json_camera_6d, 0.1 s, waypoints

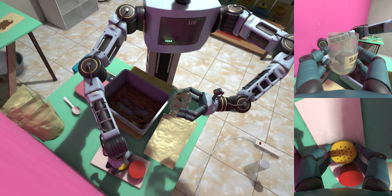R -117 284 769, -5 55 84, 64 -63 45, 54, tips 19 -35 131, 19 36 131, -19 36 131, -19 -36 131. L 123 20 640, -100 -1 -6, -2 -84 54, 56, tips 19 36 131, 19 -37 131, -19 -38 131, -19 37 131. Base. Camera 828, 5 -55 -84
{"right": {"position": [-0.117, 0.284, 0.769], "rotation": [-0.766, -0.559, 0.318, 0.640, -0.625, 0.446], "gripper": 0.054, "thumb": [0.019, -0.035, 0.131], "index": [0.019, 0.036, 0.131], "middle": [-0.019, 0.036, 0.131], "ring": [-0.019, -0.036, 0.131]}, "left": {"position": [0.123, 0.020, 0.640], "rotation": [0.054, -0.544, -0.838, -0.022, -0.839, 0.543], "gripper": 0.056, "thumb": [0.019, 0.036, 0.131], "index": [0.019, -0.037, 0.131], "middle": [-0.019, -0.038, 0.131], "ring": [-0.019, 0.037, 0.131]}, "base": [0.000, 0.000, 0.000]}

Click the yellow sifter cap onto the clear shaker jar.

{"right": {"position": [-0.118, 0.284, 0.770], "rotation": [-0.760, -0.565, 0.321, 0.648, -0.620, 0.444], "gripper": 0.035, "thumb": [0.019, -0.004, 0.121], "index": [0.019, -0.009, 0.113], "middle": [-0.019, -0.009, 0.113], "ring": [-0.019, 0.007, 0.114]}, "left": {"position": [0.123, 0.020, 0.640], "rotation": [0.054, -0.544, -0.838, -0.022, -0.839, 0.543], "gripper": 0.042, "thumb": [0.019, 0.007, 0.124], "index": [0.019, 0.010, 0.112], "middle": [-0.019, 0.009, 0.110], "ring": [-0.019, -0.009, 0.112]}, "base": [0.000, 0.000, 0.000]}
